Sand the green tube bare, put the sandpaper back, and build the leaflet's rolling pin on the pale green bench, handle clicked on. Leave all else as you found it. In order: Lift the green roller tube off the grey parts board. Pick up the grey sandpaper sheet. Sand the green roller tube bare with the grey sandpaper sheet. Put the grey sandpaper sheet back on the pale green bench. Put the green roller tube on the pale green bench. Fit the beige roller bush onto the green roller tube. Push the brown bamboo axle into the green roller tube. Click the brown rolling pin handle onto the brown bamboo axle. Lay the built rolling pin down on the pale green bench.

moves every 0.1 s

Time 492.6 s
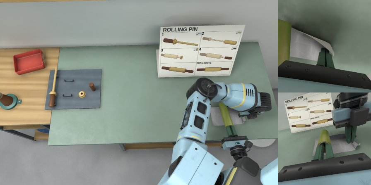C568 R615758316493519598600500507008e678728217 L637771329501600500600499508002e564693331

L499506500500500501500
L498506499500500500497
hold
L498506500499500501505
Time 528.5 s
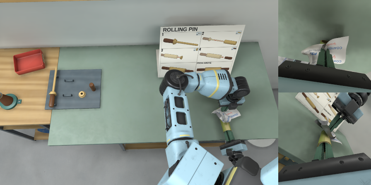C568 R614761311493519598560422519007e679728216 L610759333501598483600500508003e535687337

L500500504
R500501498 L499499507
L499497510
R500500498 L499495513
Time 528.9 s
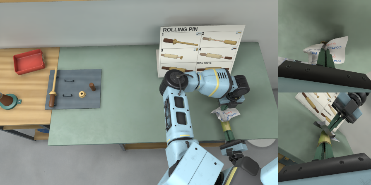C568 R614761311493519598560422520007e679728216 L609759335501598482600500508003e535687337

L499492514
L499489512
R500501496 L500489509
L500492507
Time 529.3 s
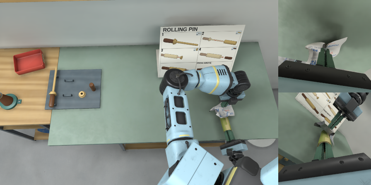C568 R614760311492518598560422519007e679728216 L609756338501598482600500508003e535686337

L500494505
hold
hold
hold
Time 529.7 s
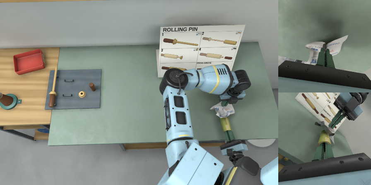C568 R614760311492518598560422519007e679728216 L609755339501598482600500508003e535685337

hold
L500495502
L500490502500500500500
R500502499 L500483501
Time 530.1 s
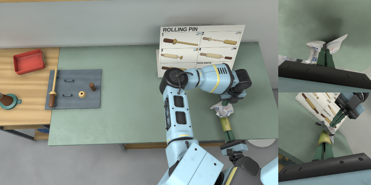C568 R614760311492518598560422519007e679728216 L609753339501598482600500508003e534685337

L500478500500500500500
L501477495
L500482488
L500490490
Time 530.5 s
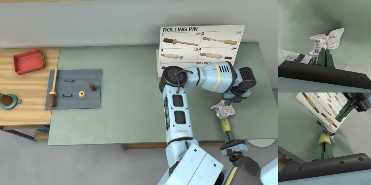C568 R614761310492520598560423520007e679728216 L609744336501598482600500508003e533681338

hold
L500500499499501500500
hold
hold
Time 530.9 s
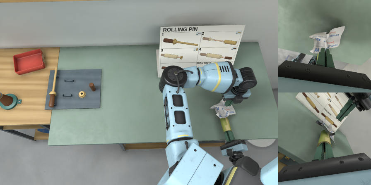C568 R614761310492520598560423521007e679728216 L609744335501598482600500507003e533681338

L500498496
L501497493499500500500
L501498495
L500500498
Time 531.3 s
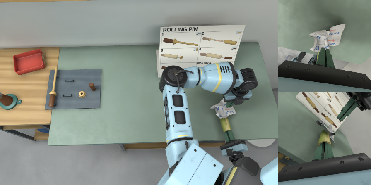C568 R614761310492520598560423521007e679728216 L610743333501598481600500507003e533681338

hold
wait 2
R500500499 L500500500500500500540
R500500497 L500500500501500500540
R501501493 L501500500502500500540
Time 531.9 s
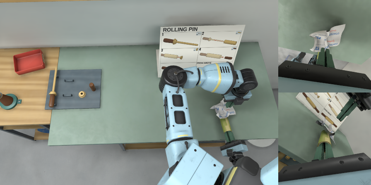C568 R614761309492520598560423521007e679728216 L610743333501598482600500507003e533681338

R501501487 L501501500503500500540
R501501482 L502502499504500500540
R502500479501500500500 L502502499505500500540
R502500477 L502502500506500500540
